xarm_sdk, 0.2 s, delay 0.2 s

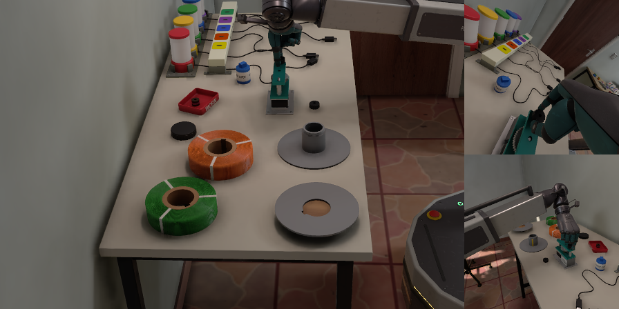R 689 -34 111, 1 -1 -100, -23 -97 0, 5, tips 16 28 122, 16 65 123, 7 32 71, -8 28 65, -17 31 57. Base. Camera 756 1607 954, 4 -82 -57, -100 0 -6
arm.set_servo_cartesian([689.0, -34.2, 111.1, 179.8, -0.7, -13.3])
arm.set_gripper_position(48)
arm.move_thumb(15.9, 28.1, 122.2)
arm.move_index(15.9, 64.6, 122.6)
arm.move_middle(6.8, 32.3, 71.0)
arm.move_ring(-7.8, 28.0, 65.4)
arm.move_little(-17.0, 30.5, 56.6)
base.move(0.0, 0.0, 0.0)

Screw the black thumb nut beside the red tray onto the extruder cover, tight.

arm.set_servo_cartesian([688.9, -34.0, 111.2, 179.9, -0.3, 12.1])
arm.set_gripper_position(82)
arm.move_thumb(15.6, 24.7, 122.0)
arm.move_index(16.4, 67.9, 122.8)
arm.move_middle(6.8, 32.1, 70.8)
arm.move_ring(-7.9, 28.1, 64.9)
arm.move_little(-16.5, 30.6, 57.5)
base.move(0.1, 0.0, 0.0)
